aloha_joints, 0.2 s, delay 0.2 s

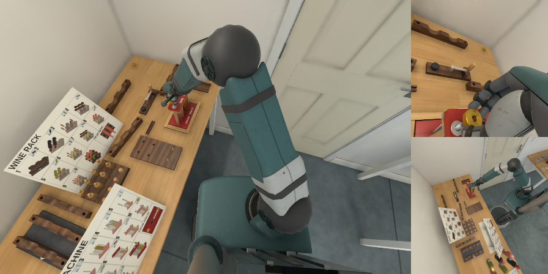R joints -36 42 104 -3 0, 532 366 227, 0 0 -100, 81 59 0, 20, tips 15 28 124, 24 64 125, 6 62 125. Torso joints 798. Base. Head 4 64. Camera 2 177 929, 44 3 -90, 6 -100 0
[-0.635, 0.733, 1.820, -0.059, 0.001, 0.21, 0.015, 0.028, 0.124, 0.024, 0.064, 0.125, 0.006, 0.062, 0.125, 0.798, 0.000, 0.000, 0.000, 0.065, 1.110]

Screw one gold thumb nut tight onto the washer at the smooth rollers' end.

[-0.635, 0.761, 1.821, -0.090, 0.002, 0.05, 0.016, 0.038, 0.122, 0.023, 0.058, 0.123, 0.006, 0.059, 0.124, 0.798, 0.000, 0.000, 0.000, 0.064, 1.110]
